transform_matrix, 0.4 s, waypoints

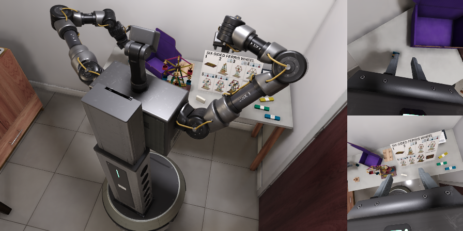R 449 -200 440, 53 16 -83, 27 -96 -1, 69. L 528 393 115, 34 -17 -93, -45 -89 0, 34. Base. Camera -501 -404 1174, 54 25 -80, 47 -88 5
right matrix: 0.801 0.271 0.533 0.449 0.222 -0.962 0.157 -0.200 0.556 -0.008 -0.831 0.440; gripper: 0.069
left matrix: 0.826 -0.453 0.337 0.528 -0.418 -0.892 -0.173 0.393 0.379 0.002 -0.925 0.115; gripper: 0.034
base: 0.000 0.000 0.000

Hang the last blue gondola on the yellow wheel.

right matrix: 0.801 0.271 0.533 0.449 0.221 -0.963 0.157 -0.200 0.556 -0.008 -0.831 0.440
left matrix: 0.790 -0.522 0.322 0.528 -0.483 -0.853 -0.198 0.426 0.378 0.001 -0.926 0.085
